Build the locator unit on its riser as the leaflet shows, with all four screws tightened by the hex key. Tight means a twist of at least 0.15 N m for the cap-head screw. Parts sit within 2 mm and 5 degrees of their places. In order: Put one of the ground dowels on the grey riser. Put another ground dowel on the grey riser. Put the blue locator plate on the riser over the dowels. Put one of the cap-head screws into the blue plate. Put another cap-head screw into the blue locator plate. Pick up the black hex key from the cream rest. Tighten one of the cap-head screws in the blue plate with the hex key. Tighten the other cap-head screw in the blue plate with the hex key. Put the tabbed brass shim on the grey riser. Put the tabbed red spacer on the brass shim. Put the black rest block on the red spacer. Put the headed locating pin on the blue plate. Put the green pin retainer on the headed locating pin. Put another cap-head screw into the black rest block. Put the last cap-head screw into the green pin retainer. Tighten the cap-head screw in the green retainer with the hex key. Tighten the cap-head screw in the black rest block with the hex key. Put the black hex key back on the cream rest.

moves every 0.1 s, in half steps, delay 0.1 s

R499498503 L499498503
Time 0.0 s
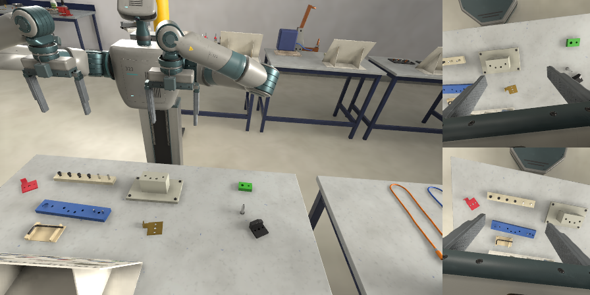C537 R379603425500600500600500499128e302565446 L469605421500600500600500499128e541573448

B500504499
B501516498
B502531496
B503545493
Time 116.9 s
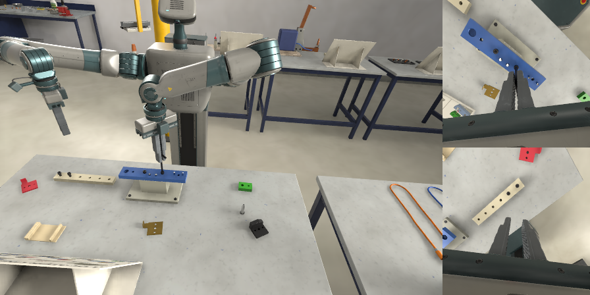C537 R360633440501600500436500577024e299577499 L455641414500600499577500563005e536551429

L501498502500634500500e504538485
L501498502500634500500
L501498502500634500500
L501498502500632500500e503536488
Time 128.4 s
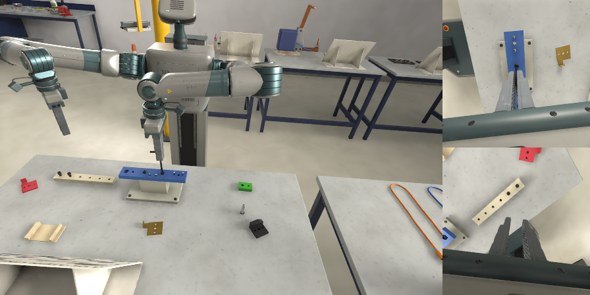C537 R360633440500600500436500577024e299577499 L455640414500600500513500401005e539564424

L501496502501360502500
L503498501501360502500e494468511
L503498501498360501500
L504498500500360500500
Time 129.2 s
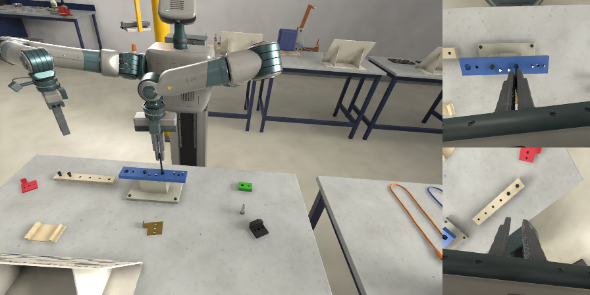C537 R360633440501600500436500577024e299577499 L455640414500600500598500518005e537552429

L503498503500364500500
L503498503500386500500
L503498503498416501500
L503500501498452501500
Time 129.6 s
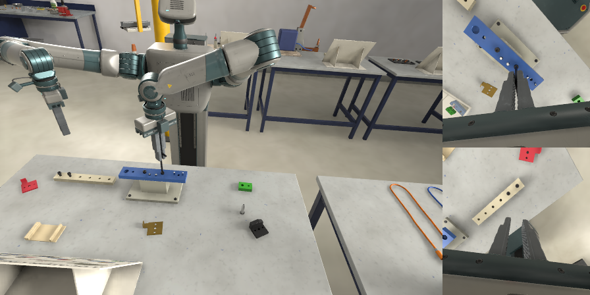C537 R360633440500600500436500577024e299577499 L455640414500600500561500579005e534545432

L503502501
hold
hold
hold
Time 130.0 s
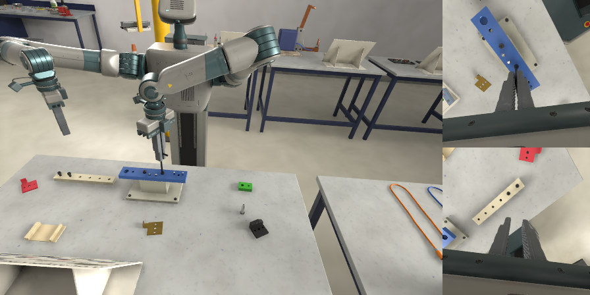C537 R360633440500600500436500577024e299577499 L455640414500600500548500588005e533543432

hold
L502502504
L503504503
L503508503
L503508503
hold
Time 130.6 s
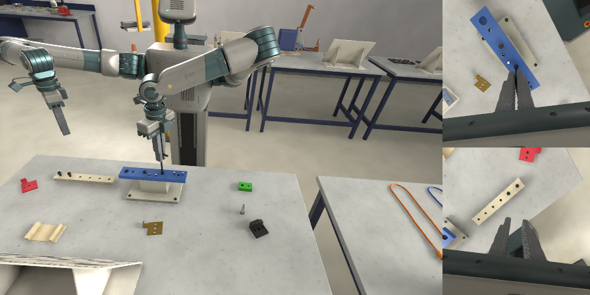C537 R360633440501600500436500577024e299577499 L455641414500600500548500587005e533544432

hold
L501500502
hold
hold
hold
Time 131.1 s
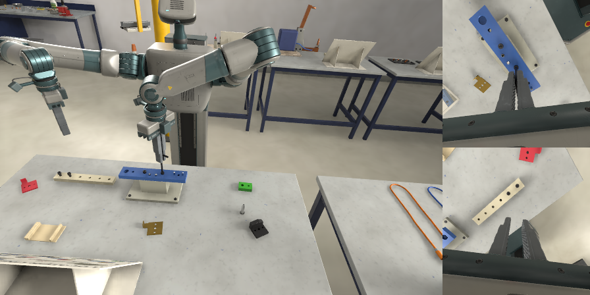C537 R360633440501600500436500577024e299577499 L455642414500600500549500587005e533544432

L503498503500542500500e503514492
L503498501500586500500
L503498501500620500500
L503498501502630499500e515546480
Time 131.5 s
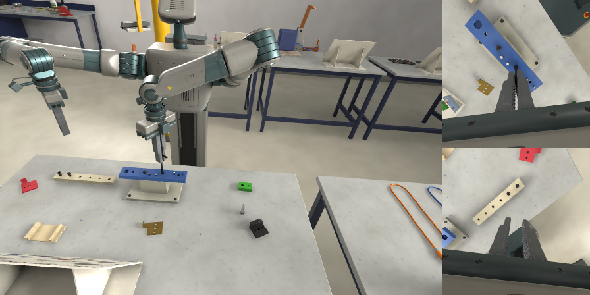C537 R360633440501600500436500577024e299577499 L455642414500600499564500577005e534546431

L503498501502632499500
L501498502500634500500
L501498502500634500500e510542483
L501498502500634500500
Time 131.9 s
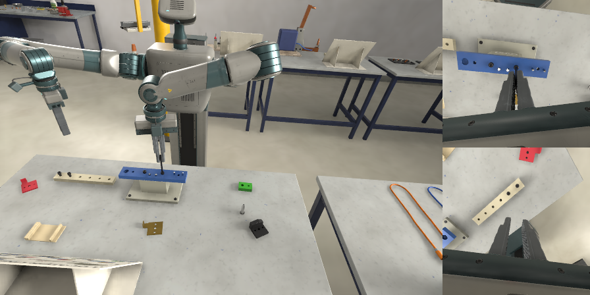C537 R360633440501600500436500577024e299577499 L455642414500600500599500511005e536553428

L501498502500632500500e505534487
L502498504500632500500
L502498504500634500500
L502498504500634500500e506536489
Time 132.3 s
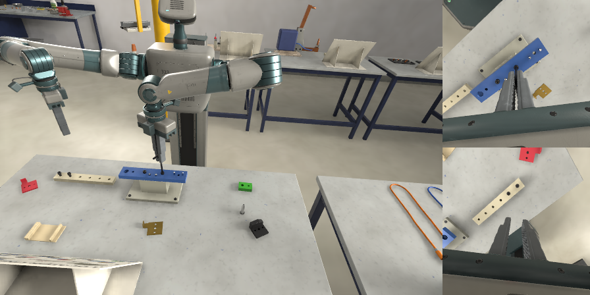C537 R360633440501600500436500577024e299577499 L455642414500600500579500439005e538559426

L502500504501634502500
L502500504501632502500e502532490
L502500504500634500500
L502500504500634500500
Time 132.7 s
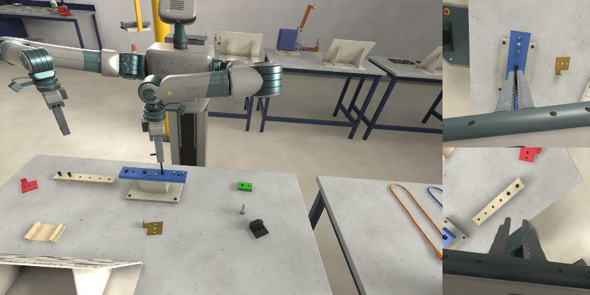C537 R360633440501600500436500577024e299577499 L455642414500600500514500401005e539565424

L502500504500634500500e500532491
L502500504500632500500
L502500504500634500500
L502500504500634500500e501530493
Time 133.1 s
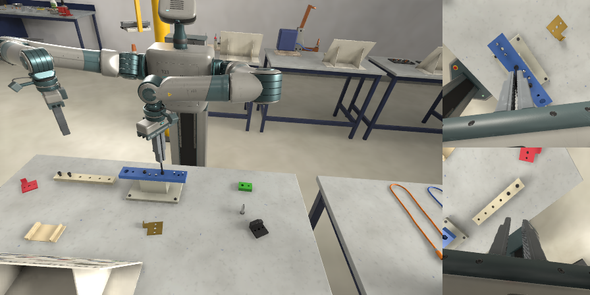C537 R360633440501600500436500577024e299577499 L455642414500600499441500419005e539569423

L503500503503634501500
L503500503503634501500e502526495
L503500503503632501500
L503500503500632500500
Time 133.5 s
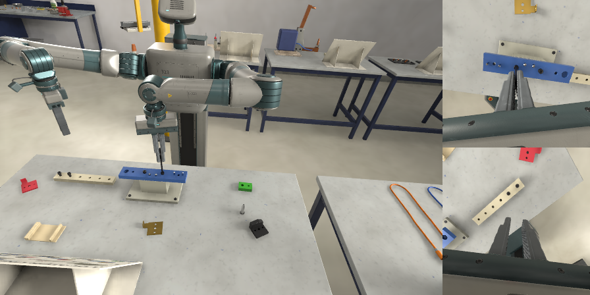C537 R360633440501600500436500577024e299577499 L455642414500600500401500484005e540574422

L503500503500634500500e496522495
L503500503500632500500
L503500503502626499500
L503498503502610499500
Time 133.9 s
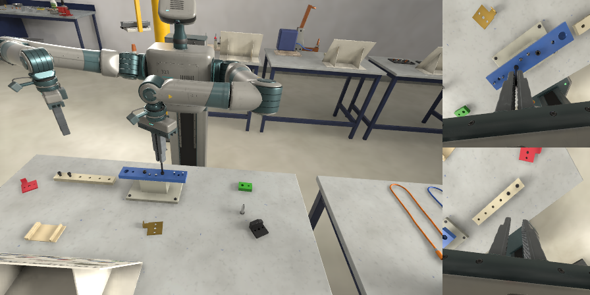C537 R360633440501600500436500577024e299577499 L455642414500600499418500557005e540577421

L503490503502576499500
L503484503500534500500
L502482504500480500500e496484502
L502488504500434500500e497478503
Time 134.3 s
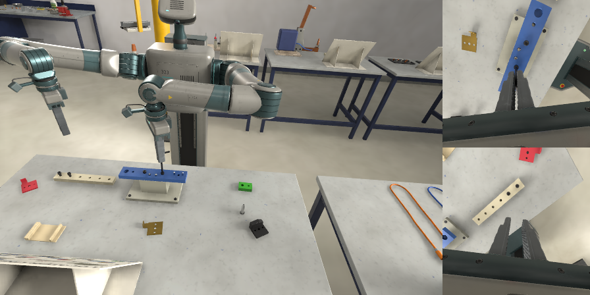C537 R360633440501600500436500577024e299577499 L455641414500600500455500589005e540580421

L499494503500396500500e497478503
L501498502500376500500
L501496502500366500500
L502498504500362500500e500476504
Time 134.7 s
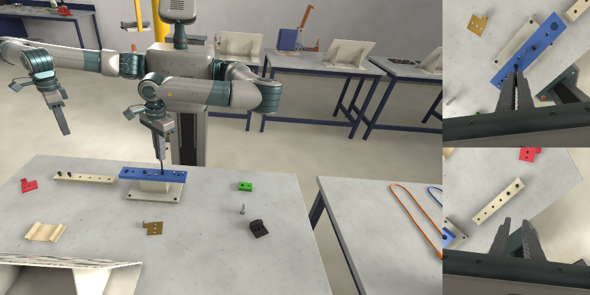C537 R360633440501600500436500577024e299577499 L455640415500600500419500558005e540576421

L502498504498360501500
L501498502498360501500
L501498502500360500500e496474506
L501498502500360500500
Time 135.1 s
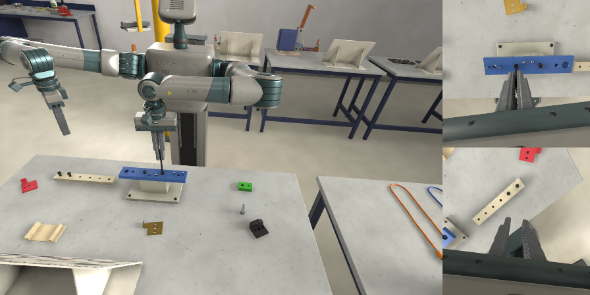C537 R360633440500600500436500577024e299577499 L455640415500600500402500482005e540572422

L501498502500360500500
L501498502500360500500e496472506
L501498502499360503500
L503498501500360500500
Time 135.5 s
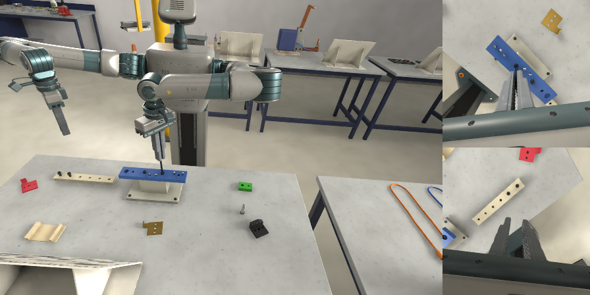C537 R360633440501600500436500577024e299577499 L455640415500600500445500416005e539567423

L503498501500360500500e495470509
L503498501500360500500
L503496501500360500500
L503496501498360501500e492466512
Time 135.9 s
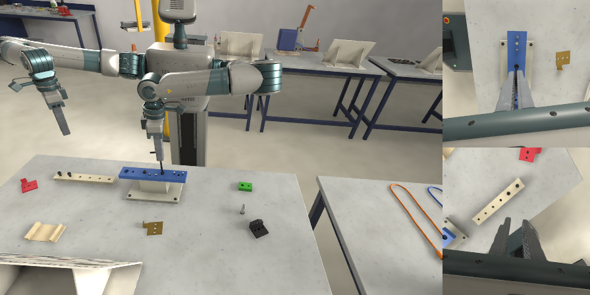C537 R360633440500600500436500577024e299577499 L455640414500600500523500403005e538562425

L503498501500360500500
L503498501500360500500e491460515
L503498501501360502500
L503498501499360503500
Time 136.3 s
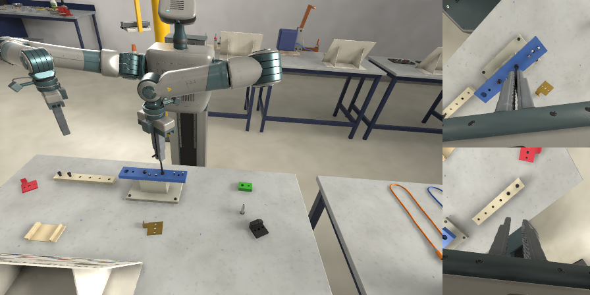C537 R360633440500600500436500577024e299577499 L455640414501600500586499449005e537556427

L503498501498360501500e487460516
L503498503500360500500
L503496503500360500500e480454520
L503498503500364500500
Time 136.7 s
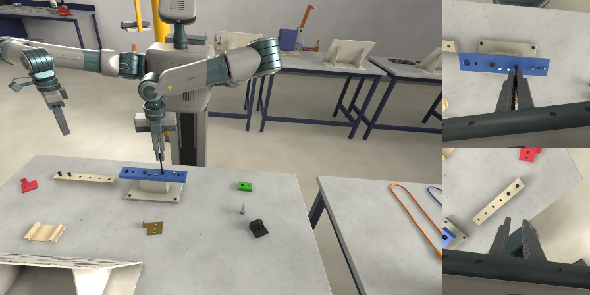C537 R360633440500600500436500577024e299577499 L455640414500600500596500528005e535549430

L505498502498386501500
L503498503498416501500
L503500501500452500500
L503502501501478502500e493494503
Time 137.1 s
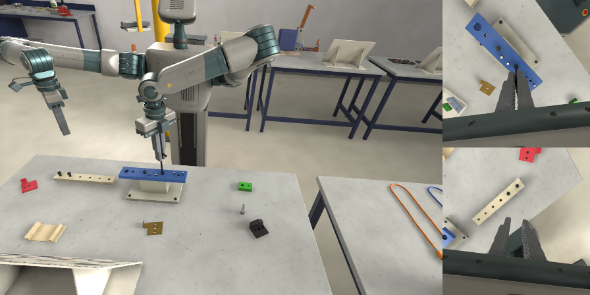C537 R360633440501600500436500577024e299577499 L455640414500600500557500582005e533542433

hold
hold
hold
hold
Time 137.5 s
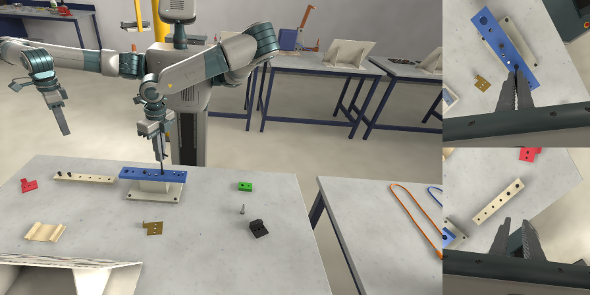C537 R360633440501600500436500577024e299577499 L455640414500600500548500588005e532541434

L502500504
L503504503
L503508503
L503510503
hold
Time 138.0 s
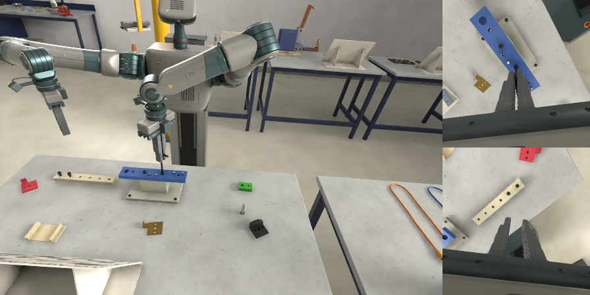C537 R360633440501600500436500577024e299577499 L455641414500600500548500588005e532541433

hold
hold
hold
L501498502499542498500
L501498502499584498500
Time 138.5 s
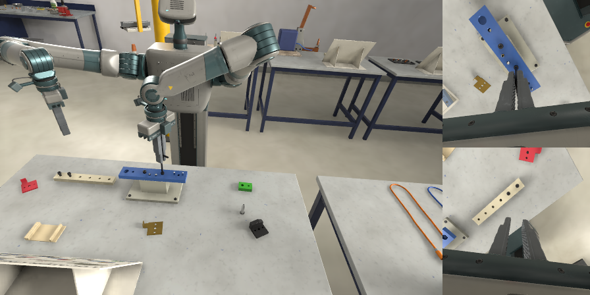C537 R360633440501600500436500577024e299577499 L455642414500600500548500587005e532542433

L501498502500618500500e514546477
L503498501503628501500
L503500501503630501500
L501500502500632500500e511546480
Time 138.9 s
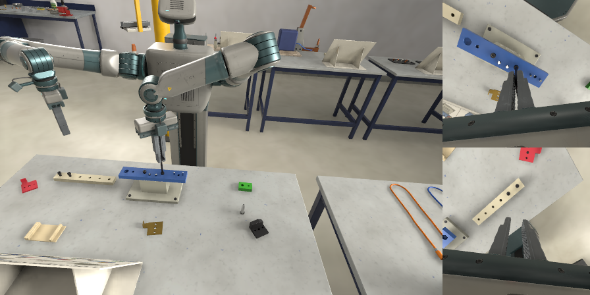C537 R360633440501600500436500577024e299577499 L455642414500600500587500549005e535547430

L501500502500632500500
L501500502500632500500
L501500502500630500500e509538485
L502500504500630500500
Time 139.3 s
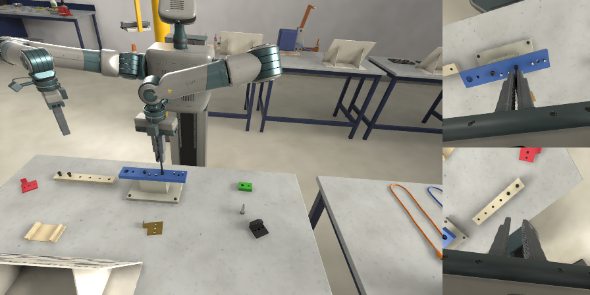C537 R360633440501600500436500577024e299577499 L455642414500600500597500475005e537555427

L502500504500632500500
L502500504500632500500e505538487
L502500504500632500500
L502500504501626502500e505530491
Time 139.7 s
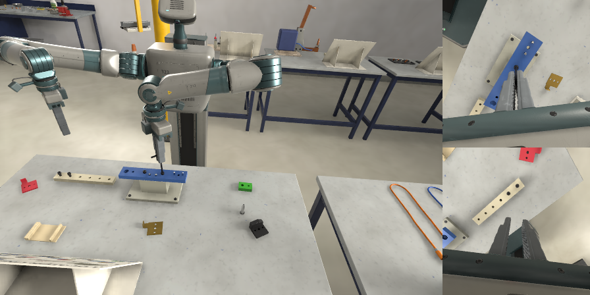C537 R360633440501600500436500577024e299577499 L455642414501600500553499415005e538560425

L502500504501604502500
L501500502500578500500
L501500502500546500500
hold
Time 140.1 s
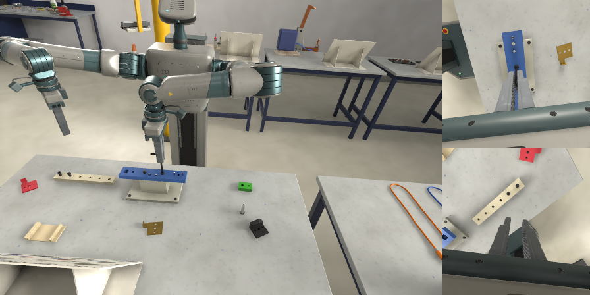C537 R360633440500600500436500577024e299577499 L455642414500600500494500400006e539565424

hold
L502498504497504499500
hold
hold
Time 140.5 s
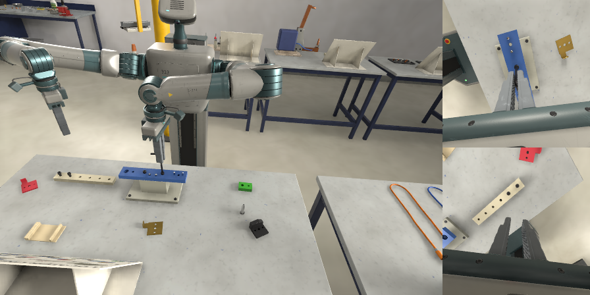C537 R360633440500600500436500577024e299577499 L455642414500600501485501401007e539565424

R520504487500486500496 L501498502498474501500
R540510472500468500500 L503496501498450501500
R566520452501440502500 L505478502498452501500
R582526438499418503500 L513456501500470500500
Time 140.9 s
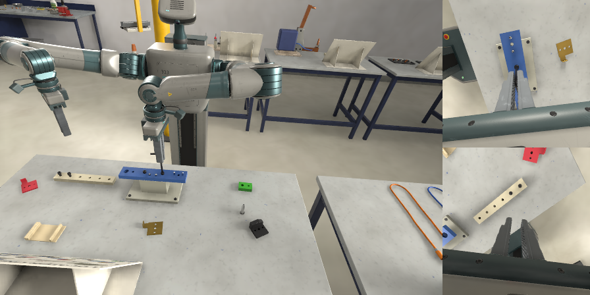C537 R362634438501600500431500573020e301576496 L455642415500600500496500400006e539565424

R592528431498400501500e555486391 L540434502e535462520
R592530431497390499500e558492394 L575430502500494500500e563462529
R589528435499386498500e560496402 L611440504e602472538
R585526439499384498500 L637454504500496500500e622490545
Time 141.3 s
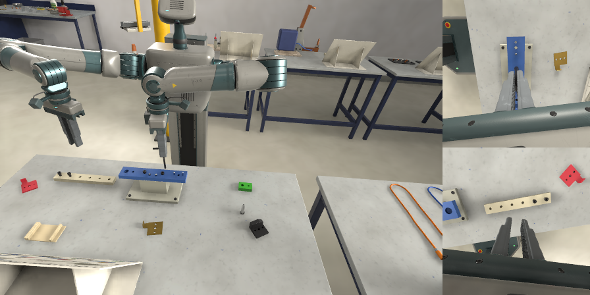C537 R376639427500600500404499529020e309573478 L460634414500600500509500400005e544559427

R579524441499382498500 L649466502e632502552
R576524443499382498500 L653472501502496499500e632510558
R572524445497382499500 L654476503501496497500e628514564
R570522445497382499500 L654478503499494498500e624520570
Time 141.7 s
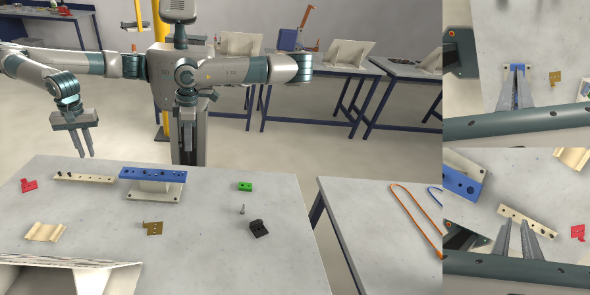C537 R390644417500600501407500462020e319574464 L483627415499600500511500401005e566558436

R571522447497382499500 L655478505e618522575
R569522448500384500500 L654478503500494500500e614526581
R569522448500384500500 L654478503e603530582
R569522448500384500500 L653478501502494499500e595530583
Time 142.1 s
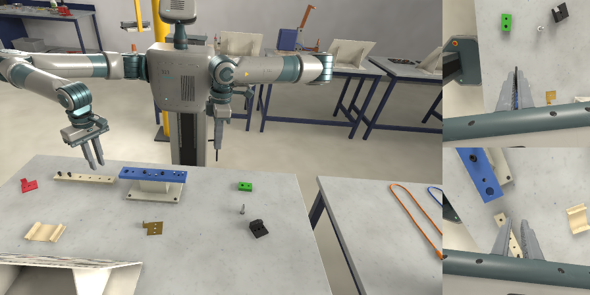C537 R401648407500600501452500412020e329577452 L509624415499600499514499401005e587561449

R569522448497382499500 L653478501e587532584
R569522448497382499500 L651476502501496497500e577532582
R568524446499382498500 L652476503499496498500e568532581
R569524444499382498500 L648476503499496498500
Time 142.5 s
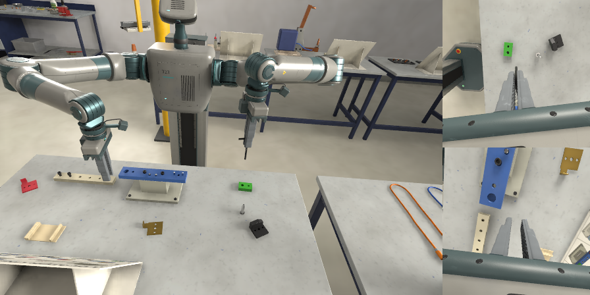C537 R413652398500600500518501402020e341580443 L535620415499600500517500401005e603567464

R573524442499382498500 L637480504499496498500
R578526440497382499500 L619482503
R583528435497382499500 L592484501
R586532432498384501500 L566486502
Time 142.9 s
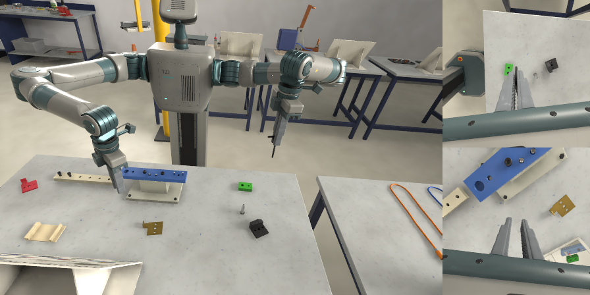C537 R426656389500600501576500435020e354585435 L558617415499600500519500402005e613572477

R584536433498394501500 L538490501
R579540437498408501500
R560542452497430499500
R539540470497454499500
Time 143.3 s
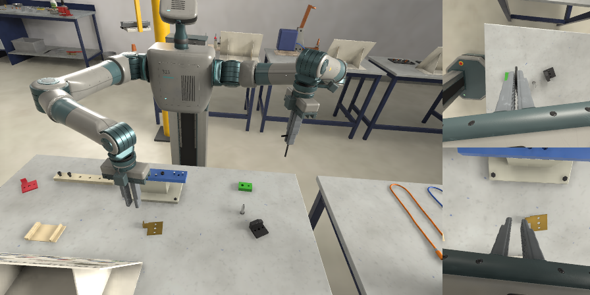C537 R440662377499600501600501492020e372590428 L567616415499600500519500402005e615574481

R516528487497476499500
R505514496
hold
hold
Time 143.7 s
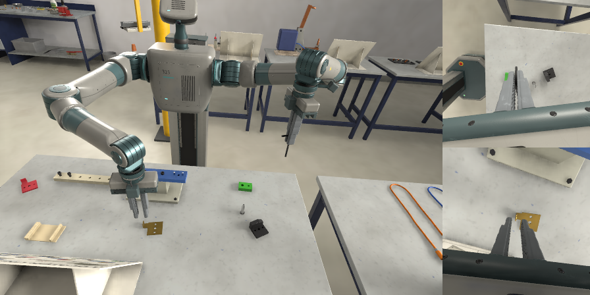C537 R445668373500600500599500512020e378594426 L567616415500600500519500402005e615574481

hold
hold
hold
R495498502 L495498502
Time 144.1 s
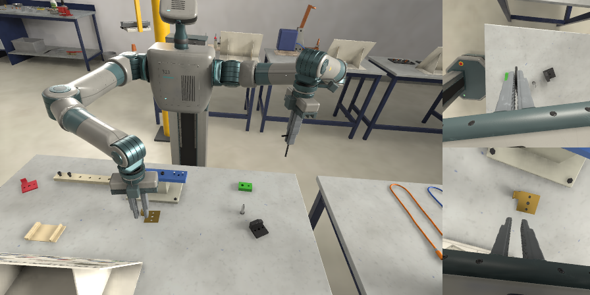C537 R446668373500600500599500513020e378594426 L567616415500600500519500402005e615574481

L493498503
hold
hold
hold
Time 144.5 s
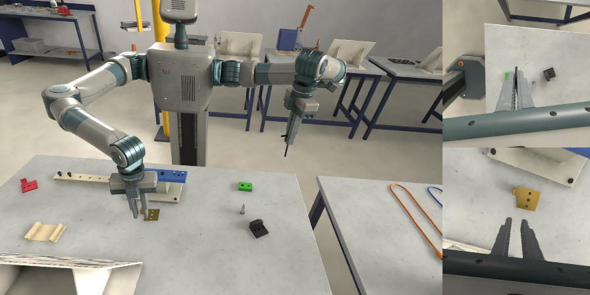C537 R445668373500600500599500513020e378594426 L567616415500600500519500402005e615574481

R490492522500502500500
R482486543500506500500
R473482568500510500500
R470486581500512500500e442484517
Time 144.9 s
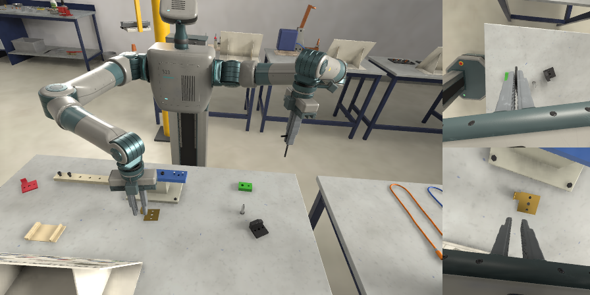C537 R444667377500600500599500511020e375593427 L567616415499600500519500402005e615574481

R474498570502512499500
R482512549
R491514526502504499500
R497510512
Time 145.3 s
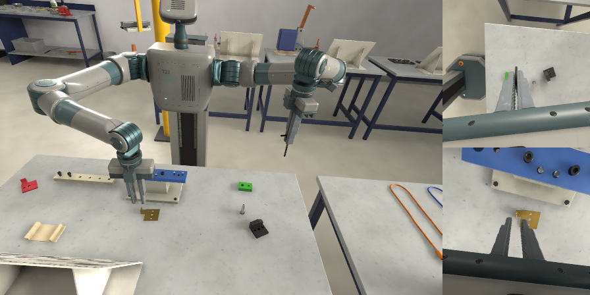C537 R440667387500600500600500505020e366591429 L567616415500600500519500402005e615574481

hold
hold
R497498503
hold
R496510502
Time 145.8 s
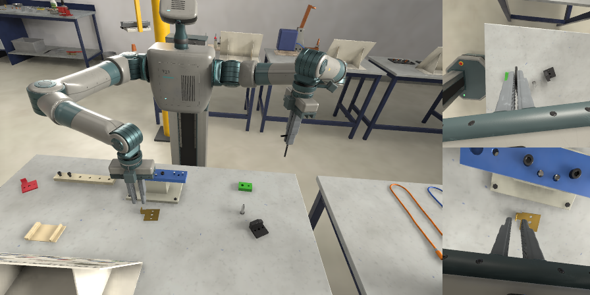C537 R440668388500600500600500505020e365592429 L567616415500600500519500402005e615574481

R499528503
R497546503
R499554503
R499552503
